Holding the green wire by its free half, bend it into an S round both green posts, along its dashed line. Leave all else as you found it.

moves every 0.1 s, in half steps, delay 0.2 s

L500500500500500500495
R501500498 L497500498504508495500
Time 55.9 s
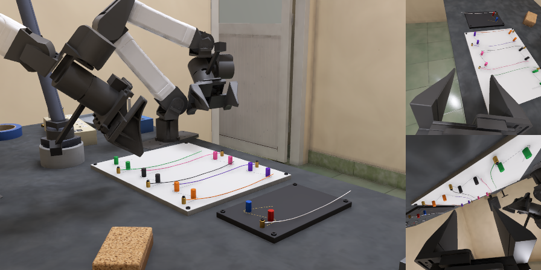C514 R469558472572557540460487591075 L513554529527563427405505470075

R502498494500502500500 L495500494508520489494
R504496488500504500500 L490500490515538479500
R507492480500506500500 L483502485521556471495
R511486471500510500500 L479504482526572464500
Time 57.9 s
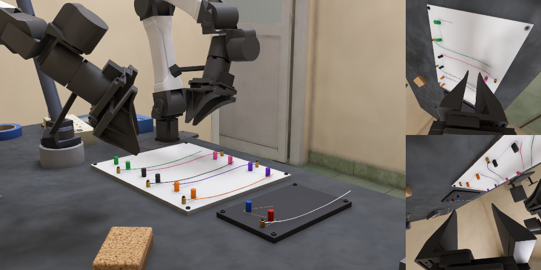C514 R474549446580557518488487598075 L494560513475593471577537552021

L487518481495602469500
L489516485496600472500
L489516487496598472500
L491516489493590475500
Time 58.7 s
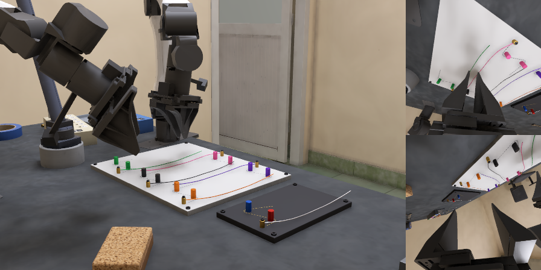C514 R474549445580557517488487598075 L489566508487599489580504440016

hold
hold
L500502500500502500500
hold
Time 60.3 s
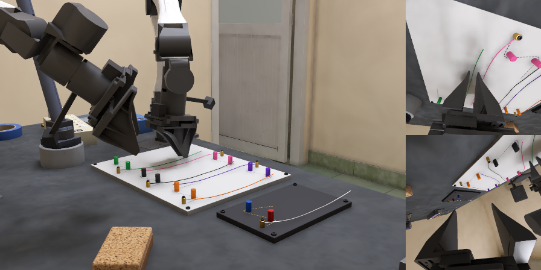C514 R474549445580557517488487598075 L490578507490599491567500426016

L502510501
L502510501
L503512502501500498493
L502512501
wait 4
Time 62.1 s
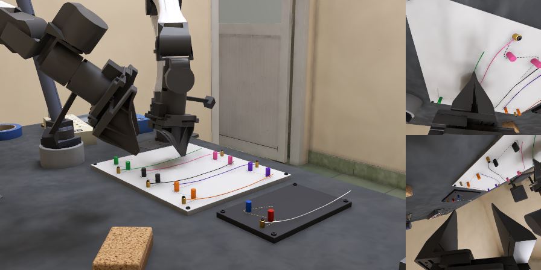C514 R474549445580557517488487598075 L490576507490599491567500426000

hold
L485498524513492507500
L468500548524482515500
L455502559533470526500
L453500555535462530500
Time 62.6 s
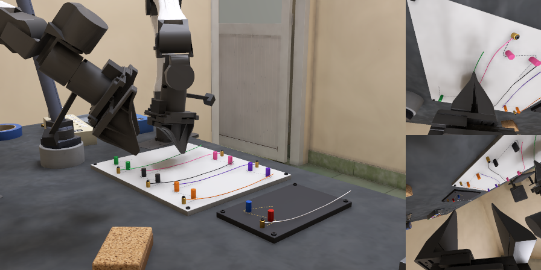C514 R474549445580557517488487598075 L489575508488599493568503427000

L447500553537458537500
L442500549538456540500
L435498545538462540500
L432496539536472539500
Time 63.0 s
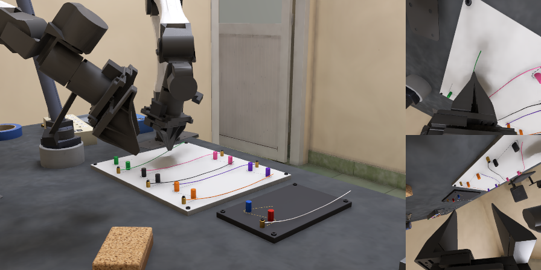C514 R474549445580557517488487598075 L480576517470595507579529446000

L429490530534482535500
L430482518533486529500
L427474509531486522500
L427468499527482517500
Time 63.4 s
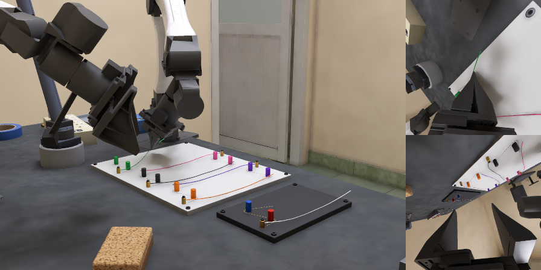C514 R474549445580557517488487598075 L468575522446582516577556470000

L431464487522480511500
L434464479519480509500
L435464470513482507500
L439468465506486505500
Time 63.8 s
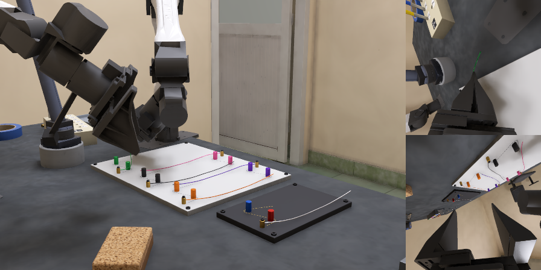C514 R474549445580557517488487598075 L456571522436573523573568488000

L444474462498490503500
L448482460492494501500
L452488458484498501500
L454492454479502502500
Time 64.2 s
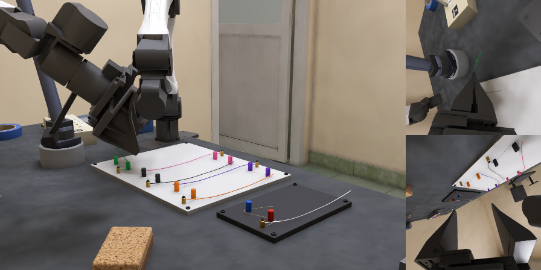C514 R474549445580557517488487598075 L446566516433571520573569498000

L459492451475502504500
L465492450475502504500
L472502460478502504500
L477516474483502503500
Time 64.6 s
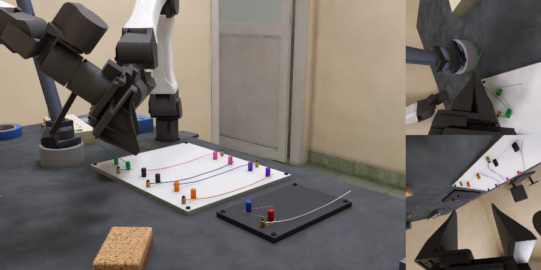C514 R474549445580557517488487598075 L438565508434574512573567491000

L479530485489504502500
L480540493493504500500
L484544498494504501500
L488540503494504501500
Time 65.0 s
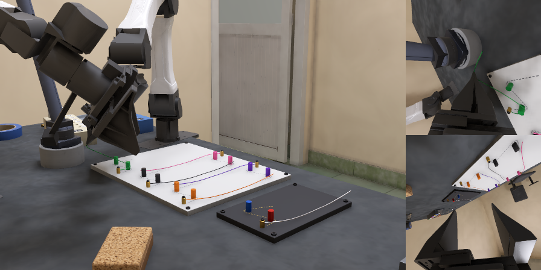C514 R474549445580557517488487598075 L435568503434575505574566484000

L494534505494504501500
L497524508494504501500
L497514508
hold
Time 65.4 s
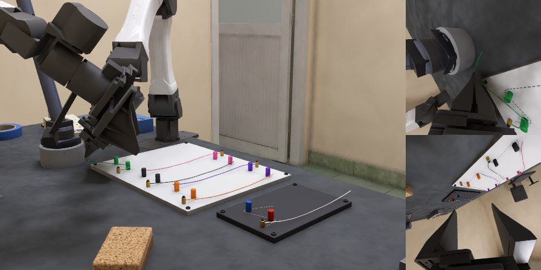C514 R474549445580557517488487598075 L434576503435576503574564480000

hold
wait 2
L501500526503504502500
L508496547506504502500
L514494559509502501500
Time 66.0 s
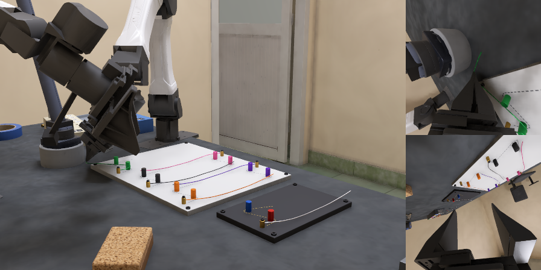C514 R474549445580557517488487598075 L434577503435576503574564479000

L520492561512500501500
L525494560513500499500
L532494558514498495500
L537494551513498492500
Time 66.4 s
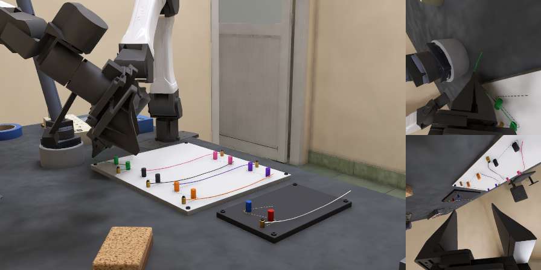C514 R474549445580557517488487598075 L437577509436576503574563479000

L541494545513498489500
L546496536511502485500
L550498529509504481500
L552500520505512476500
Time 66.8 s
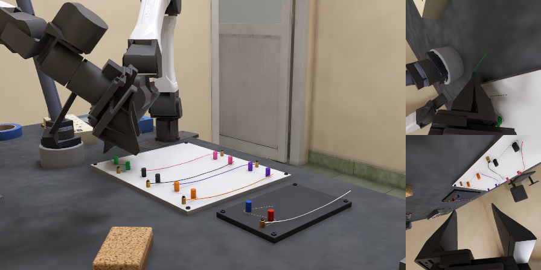C514 R474549445580557517488487598075 L443576515439579503577560480000

L555502513501518471500
L554502504496530468500
L553502499491540464500
L554502490488548462500
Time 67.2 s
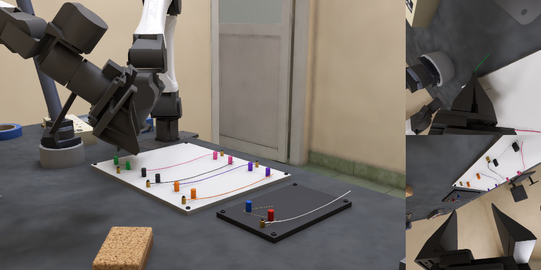C514 R474549445580557517488487598075 L452576516449586506582550474000

L553500482485554462500
L549498474485556462500
L544498467481552464500
L538498468482544470500
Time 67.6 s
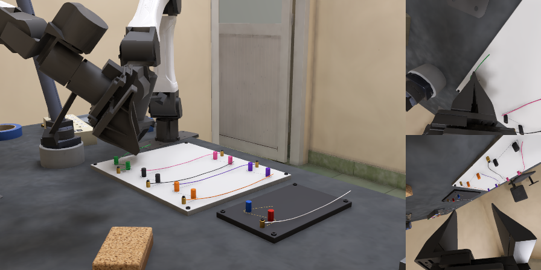C514 R474549445580557517488487598075 L460576514470595510579530447000

L529498474488534476500
L522498484491522481500
L517498490
hold
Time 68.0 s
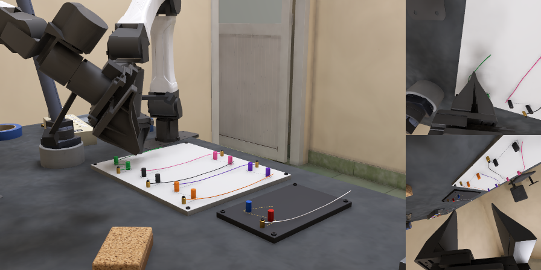C514 R474549445580557517488487598075 L464576509488599506563512423000

L514498495497502493500
hold
hold
L514500495497486493500
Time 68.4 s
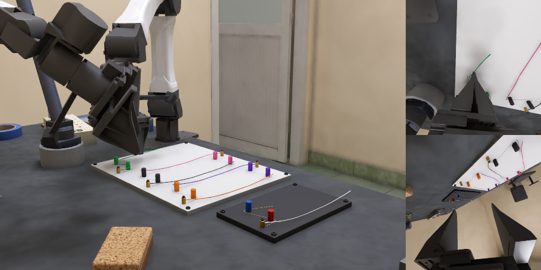C514 R474549445580557517488487598075 L465576509490599505560510421000

L515500493497470493500
L516500492499460492500
L515500493500456493500
L516500492499456494500
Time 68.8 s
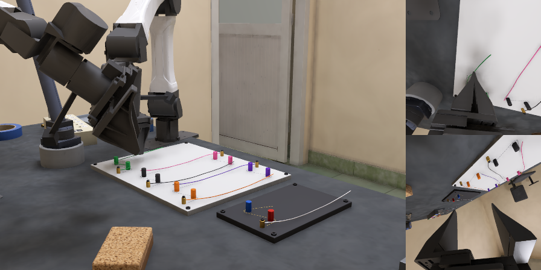C514 R474549445580557517488487598075 L465576508490599504566510426000

L519500491497458493500
L516500492497472493500
L515500493
hold
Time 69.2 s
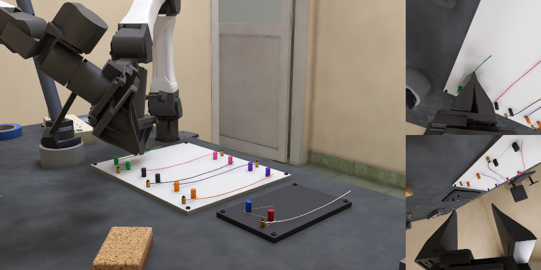C514 R474549445580557517488487598075 L466576508489599502584510446000

hold
hold
L507496497
L500490500497498493513
L501488498
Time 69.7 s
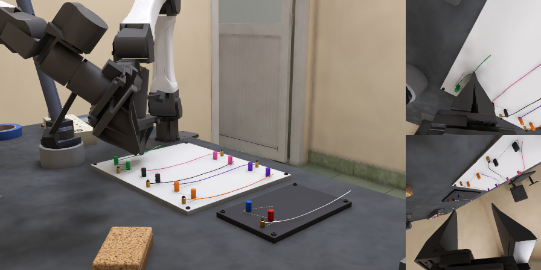C514 R474549445580557517488487598075 L466576508489599502586510451000

L507486497497498493514
L509482501497500493500
L506474502495500496507
L504456505490500500500
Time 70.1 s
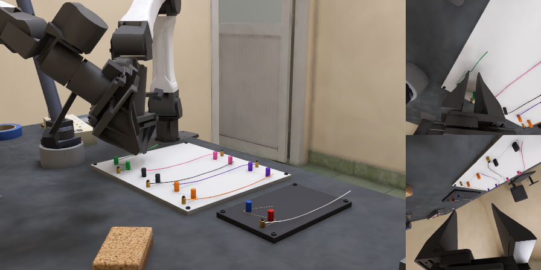C514 R474549445580557517488487598075 L465574508491600502587509452018

L505440514485498504507
L509428531474498506500
L513426554464496509507
L517432579456496510500
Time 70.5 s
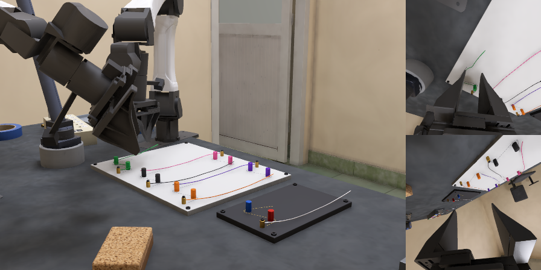C514 R474549445580557517488487598075 L466566510490599495587506451032

L517446596455496511506
L516466591460496511500
L510486564475496507500
L505500534490498503500
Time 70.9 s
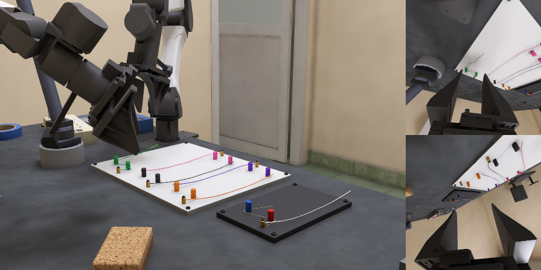C514 R474549445580557517488487598075 L469553524483592465588498452045

hold
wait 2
L499502504
hold
hold
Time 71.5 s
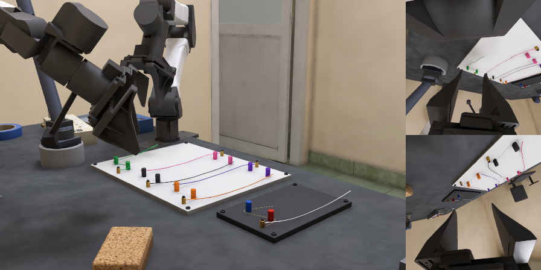C514 R474549445580557517488487598075 L470552529482589458588496453045

hold
hold
hold
hold
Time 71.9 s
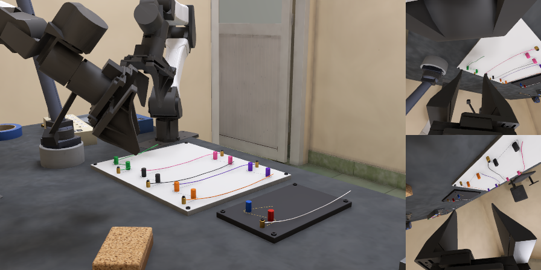C514 R474549445580557517488487598075 L470552529482589457588496454045

hold
hold
hold
hold
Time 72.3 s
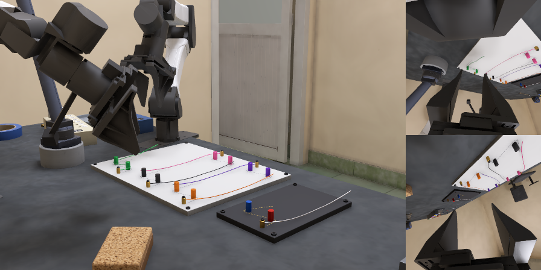C514 R474549445580557517488487598075 L470552529482589457588496454045

done
